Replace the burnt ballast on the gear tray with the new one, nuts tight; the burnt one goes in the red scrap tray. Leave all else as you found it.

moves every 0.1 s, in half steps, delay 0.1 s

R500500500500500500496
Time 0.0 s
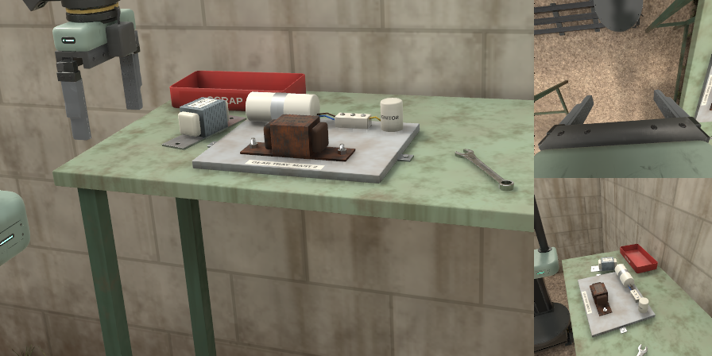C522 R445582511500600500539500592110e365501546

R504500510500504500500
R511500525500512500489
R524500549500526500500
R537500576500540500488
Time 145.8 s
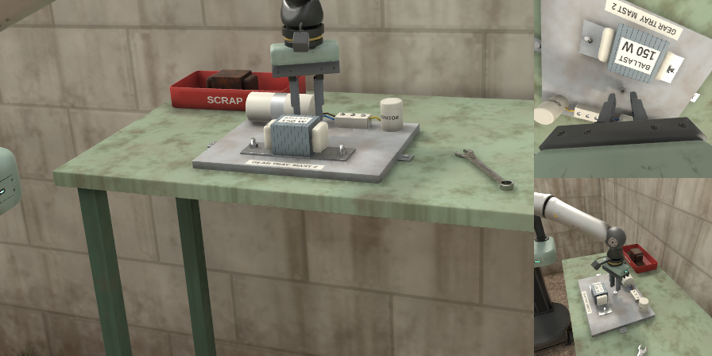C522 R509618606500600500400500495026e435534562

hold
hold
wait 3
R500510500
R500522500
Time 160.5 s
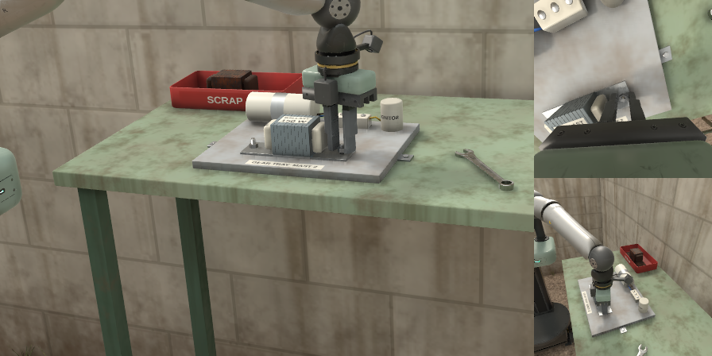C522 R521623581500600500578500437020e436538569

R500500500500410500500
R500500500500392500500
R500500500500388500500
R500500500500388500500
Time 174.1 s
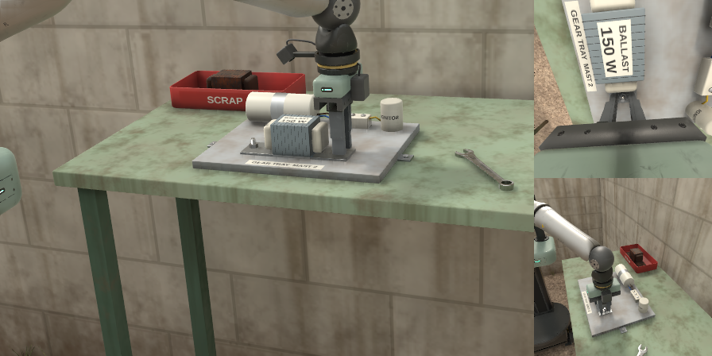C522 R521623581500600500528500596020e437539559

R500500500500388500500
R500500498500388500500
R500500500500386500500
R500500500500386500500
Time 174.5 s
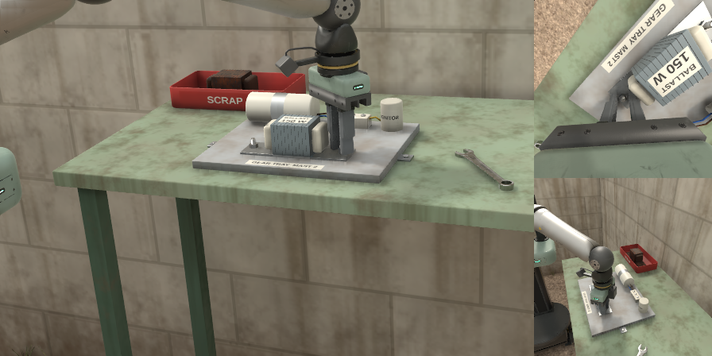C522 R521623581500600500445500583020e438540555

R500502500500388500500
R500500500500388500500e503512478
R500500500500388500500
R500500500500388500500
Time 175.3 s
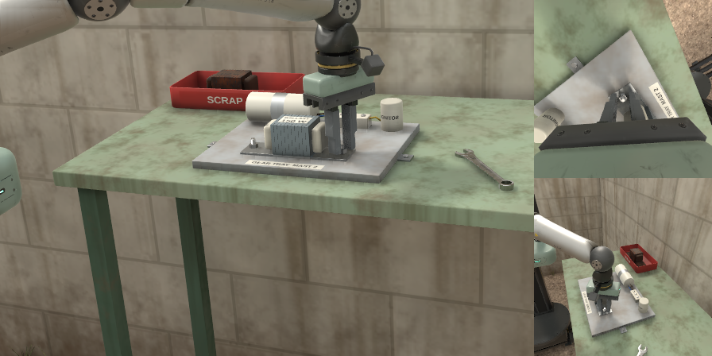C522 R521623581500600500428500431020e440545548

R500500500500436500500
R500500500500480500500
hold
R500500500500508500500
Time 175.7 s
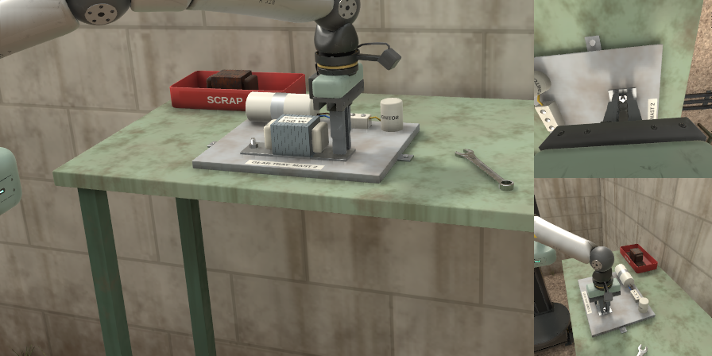C522 R521623581500600500460500408012e440546547

R500500500500550500500
R500500500500594500500
R500500500500612500500e498494508
R500500500500614500500
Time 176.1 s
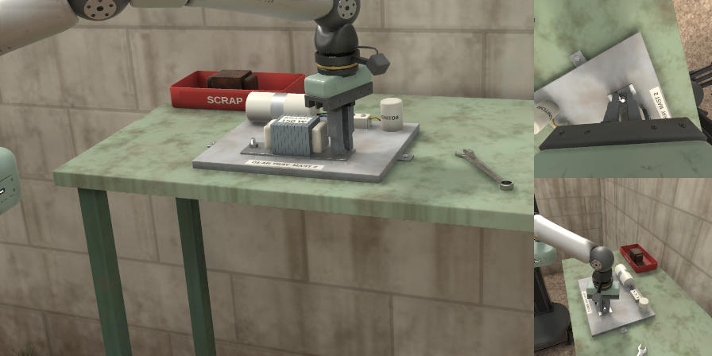C522 R521623582500600500422500438012e439544548

R500500500500614500500
R500500500500616500500
R500500500500616500500
R500500500500616500500
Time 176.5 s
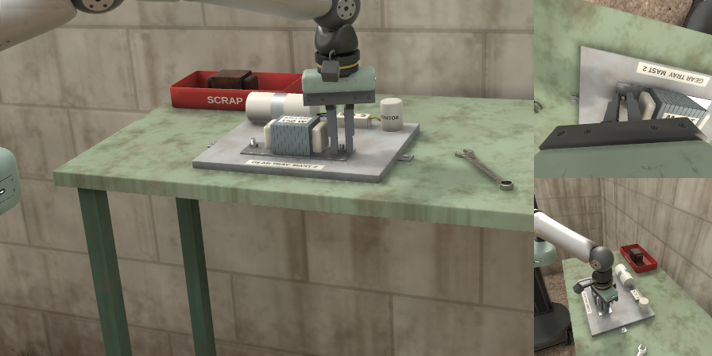C522 R521623582500600500402500522012e439543551

R500500500500616500500
R500500500500614500500
R500500500500614500500
R500500500500616500500
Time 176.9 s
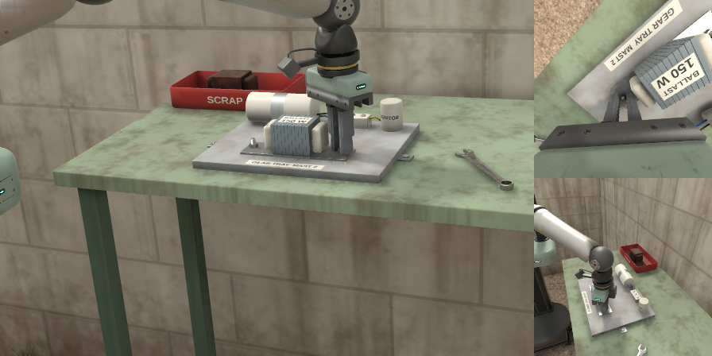C522 R521623581500600500456500590012e438540555

R500500500500616500500e499496514
R500500500500614500500
R500500500500614500500
R500500500500616500500
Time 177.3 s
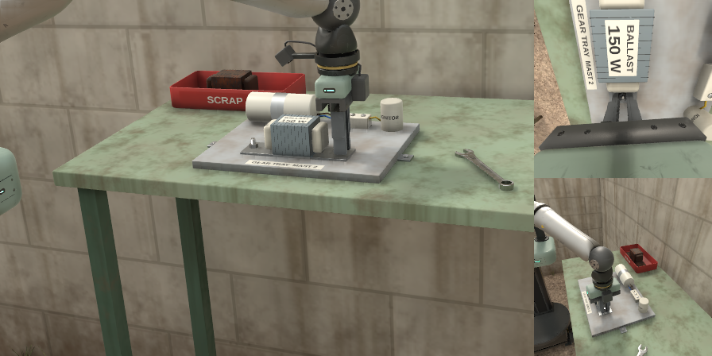C522 R521623581500600500542500591012e437539559

R500500500500616500500
R500500500500614500500
R500500500500616500500
R500500500500616500500
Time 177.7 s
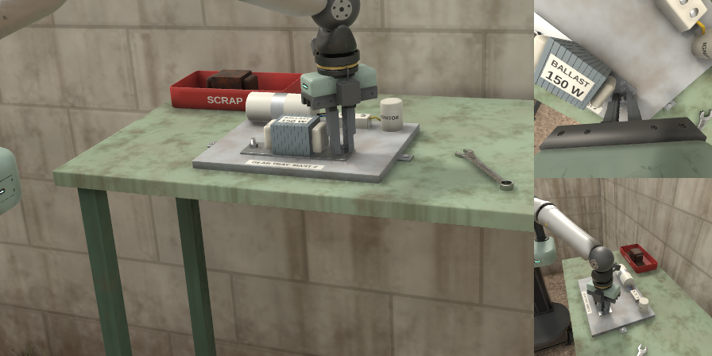C522 R521623581500600500597500524012e436538564

R500500500500614500500
R500500500500614500500
R500500500500616500500
R500500500500608500500
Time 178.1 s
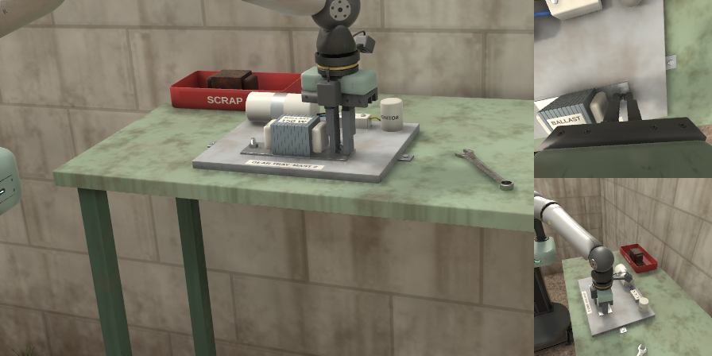C522 R521623581500600500580500440012e436538568

R500500500500566500500
hold
R500500500500502500500
hold
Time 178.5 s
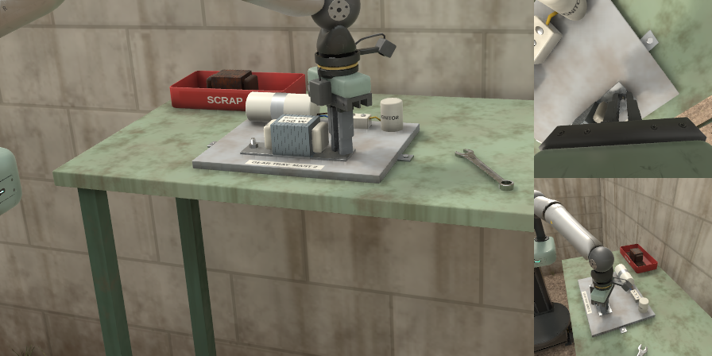C522 R521623581500600500549500413012e435538571

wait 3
R500502500
hold
hold
R500502500500500500510
R500502500500500500508
hold
hold
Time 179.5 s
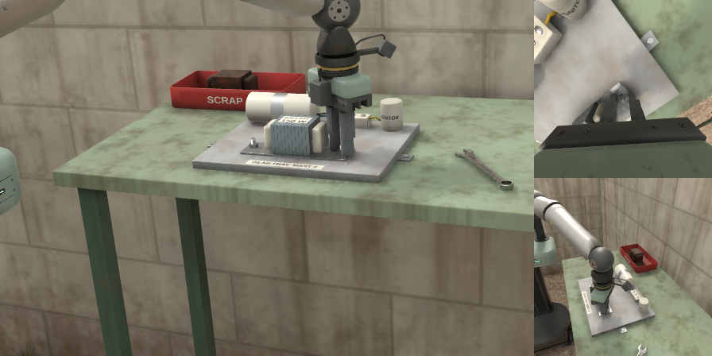C522 R521624581500600500549500413020e435538571

R500500500500474500500
R500500500500428500500e503498480
R500500500500398500500
R500498500500388500500
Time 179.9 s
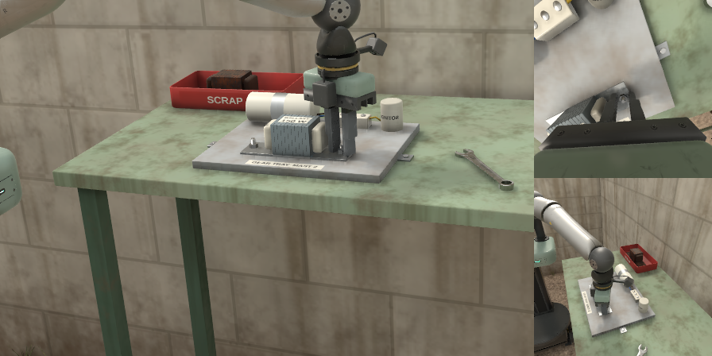C522 R521624581500600500577500437020e436538569

R500498502500388500500
R500500500500388500500
R500500500500388500500
R500500498500388500500
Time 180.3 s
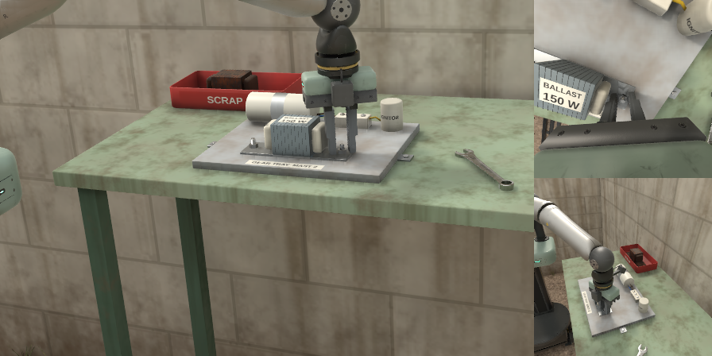C522 R521624582500600500598500518020e436538565

R500500500500386500500
R500502500500386500500
R500502500500388500500
R500500498500388500500
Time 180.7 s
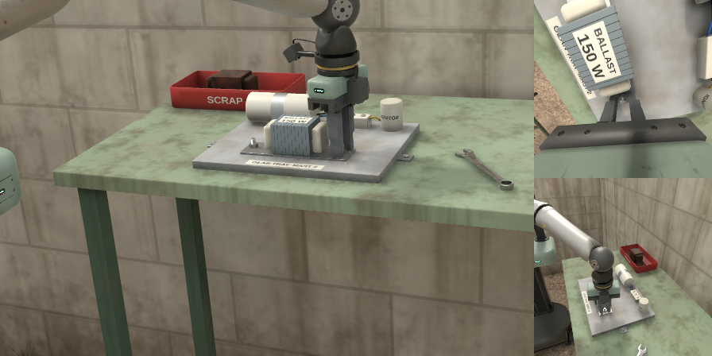C522 R521624582500600500549500587020e437539561

R500500500500388500500
R500500500500388500500e505510476
R500500500500386500500
R500498500500386500500
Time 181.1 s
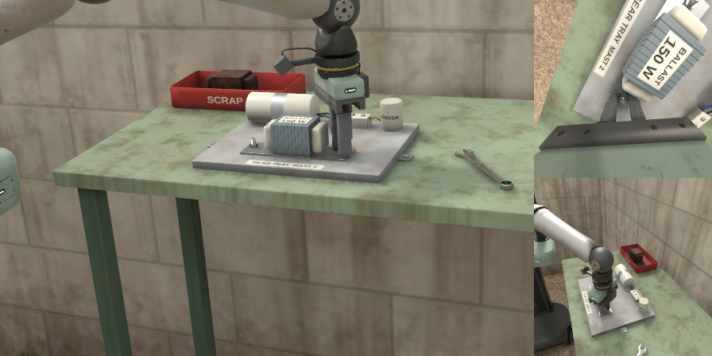C522 R521624581500600500465500594020e438540556

R500500502500388500500
R500502500500388500500
R500500498498388500500
R500498500500388500500
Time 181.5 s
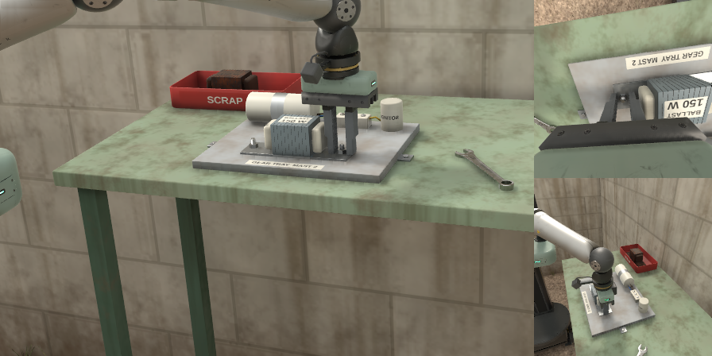C522 R521624581500600500406500533020e439542552

R500500502500388500500
R500502498500388498500
R498500500500386500500e503512478
R500500500500386500500
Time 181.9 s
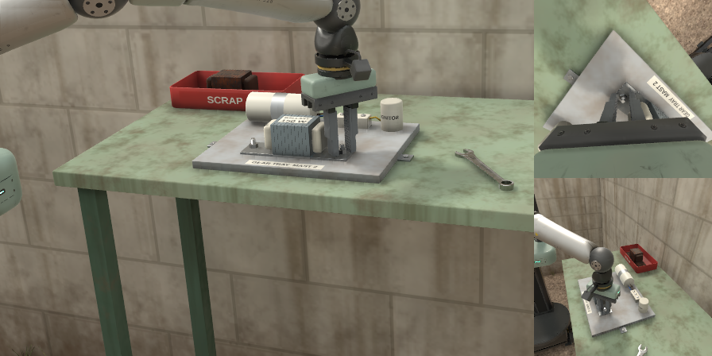C522 R521624581500600500414500449020e439544549

R502502500500414500480
R500500502500460500500
hold
hold
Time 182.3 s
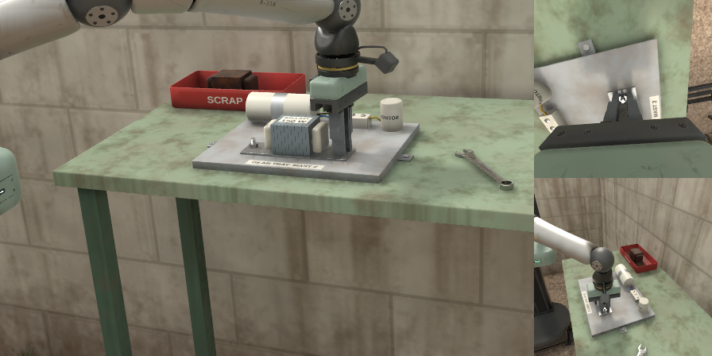C522 R521624582500600500449500414012e440546547

R500498500500526500500
R500498500500572500500
R500498500500604500500
R500498500500612500500
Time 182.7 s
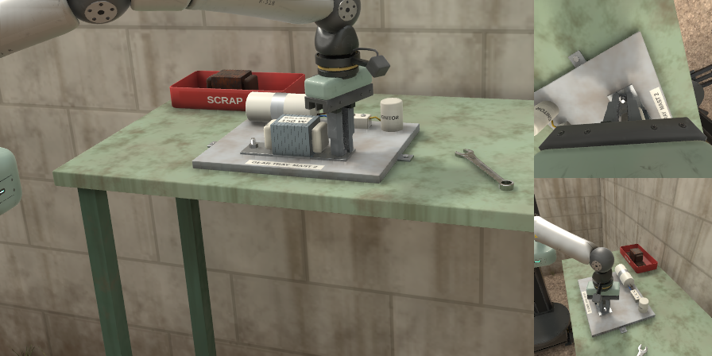C522 R521624582500600500422500438012e440545548

R500500500500612500500
R500500500500612500500
R500498500500612500500
R500498500500612500500
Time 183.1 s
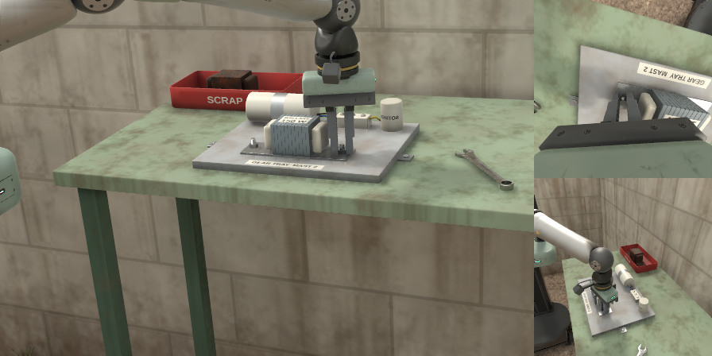C522 R521624582500600500402500520012e439543551

R500498500500612500500e499494512
R500498500500614502500
R500498500500614502500
R500498500500612500500
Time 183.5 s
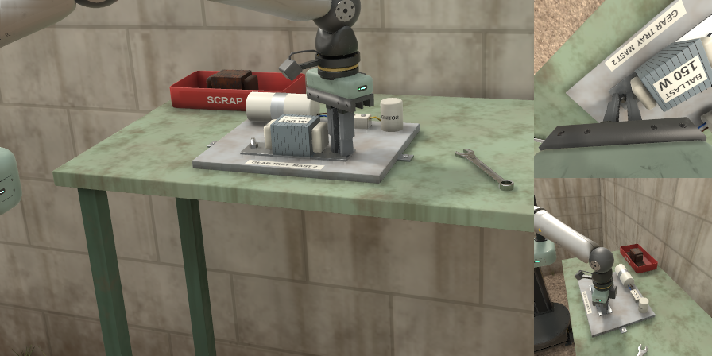C522 R521624581500600500452500588012e438541554

R500498500500612500500
R500498500500612500500
R500500500500612500500
R500500500500614500500
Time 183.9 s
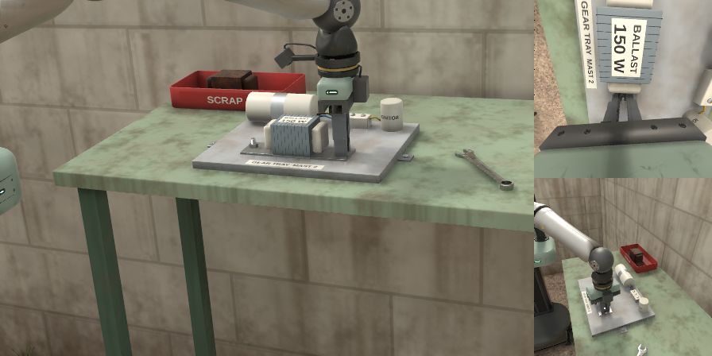C522 R521624581500600500536500593012e438539559

R500500500500614500500
R500500500500612500500
R500500500500612500500
R500498500500612500500e497498514
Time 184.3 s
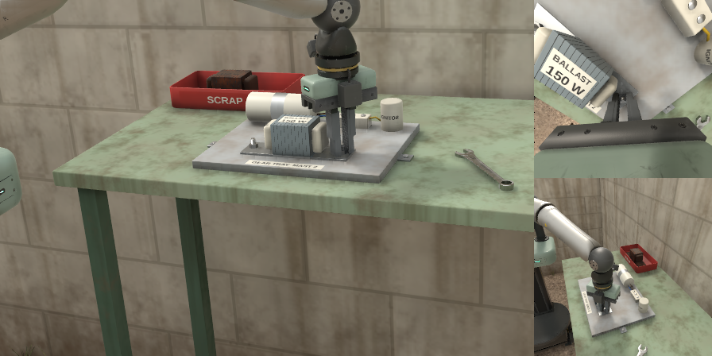C522 R521624581500600500595500532012e437538563

R500498500500612500500
R500498500500612500500
R500498500500600500500
R500498500500576500500
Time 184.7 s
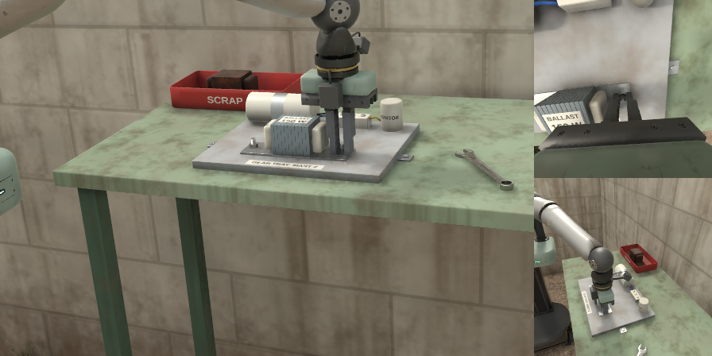C522 R521624581500600500586500449012e436538567

R500498500500560500500
R500498500500556500500
R500498500500542500500
R500500500500520500500
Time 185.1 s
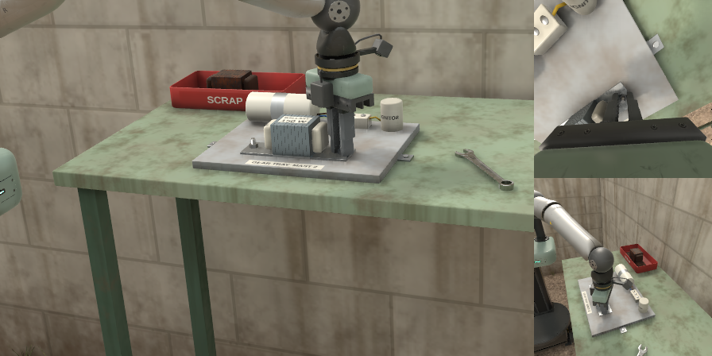C522 R521624581500600500555500416014e435538570

hold
hold
R500500500500500500510
R500500500500500500506
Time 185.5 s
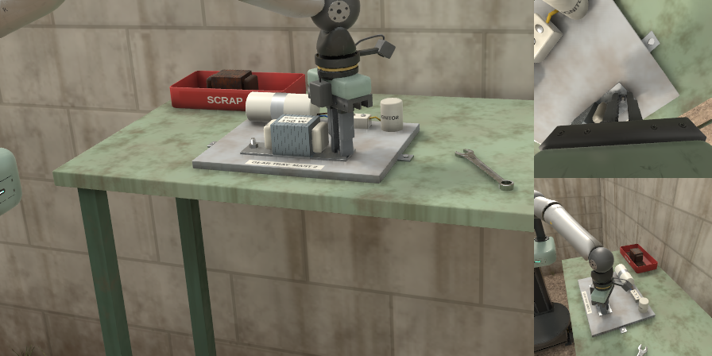C522 R521624581500600500551500414014e435538570

hold
hold
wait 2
R498488500
R498474500
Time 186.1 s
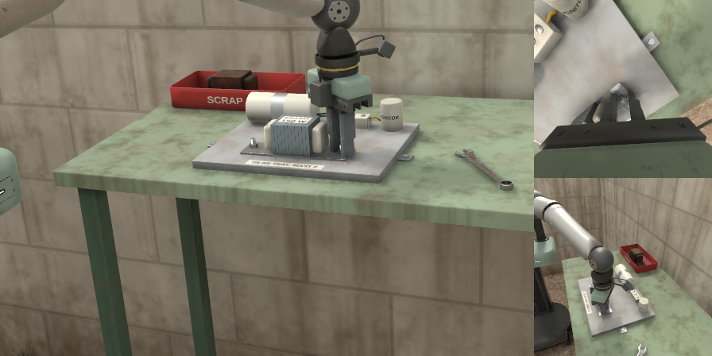C522 R521624581500600500551500414020e435538570

R500454500
R502434500500500500505
R498418500
R492412500500500500536
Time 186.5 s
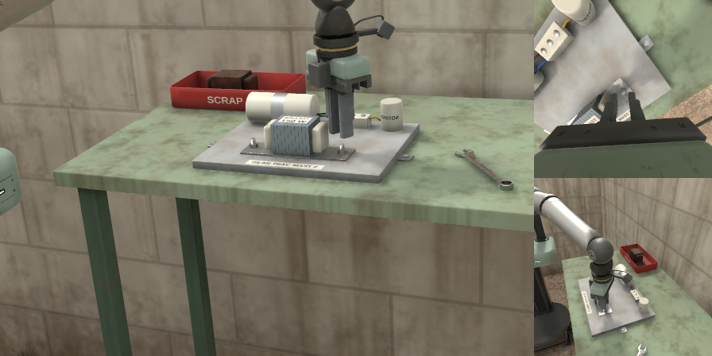C522 R521614581500600500551500414025e434534570

R480416497
R468426495500500502526
R468448495
R476470495
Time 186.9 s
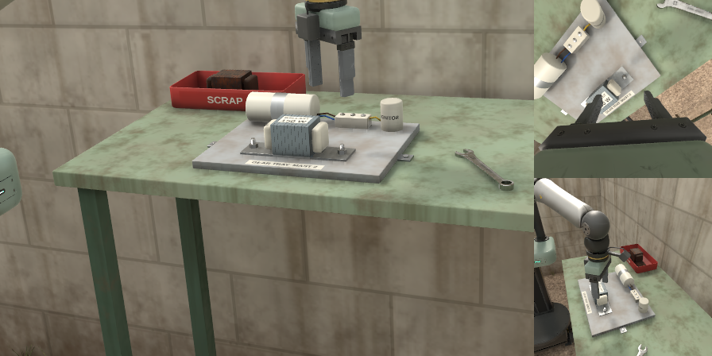C522 R517596581500600500551500414080e428524570

R488488497
R496496498
hold
R500500500
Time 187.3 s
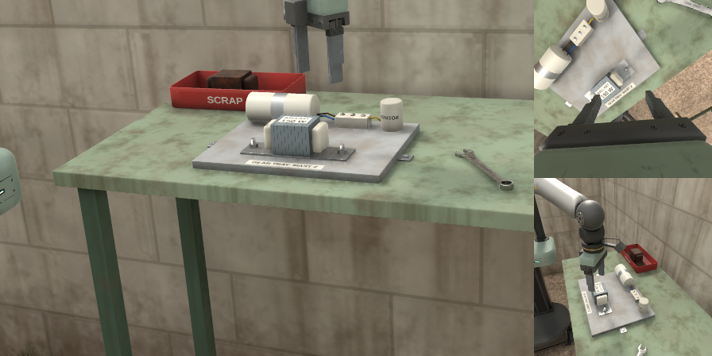C522 R514591580500600500551500414080e425520569

hold
hold
hold
hold
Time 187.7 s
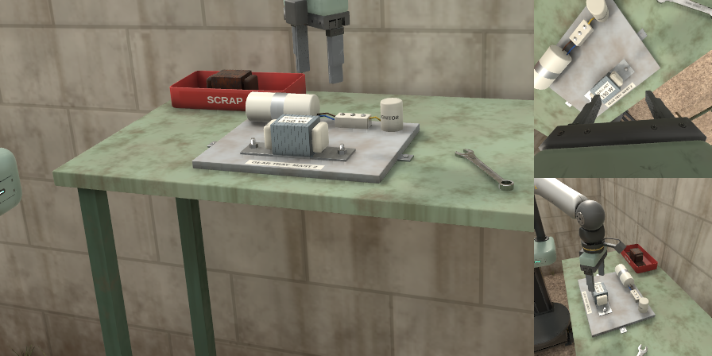C522 R514591580500600500551500414080e425520569

hold
hold
hold
hold
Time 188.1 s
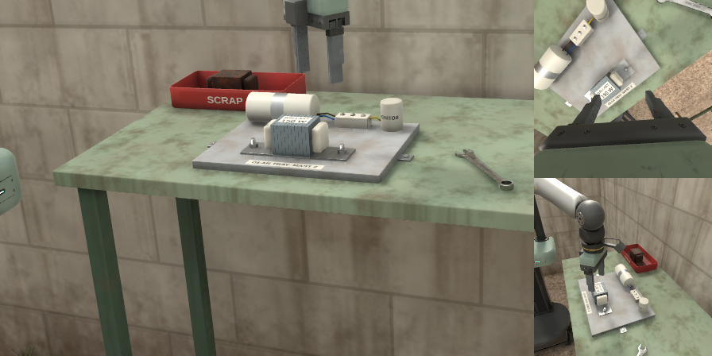C522 R514591580500600500551500414080e425520569

done
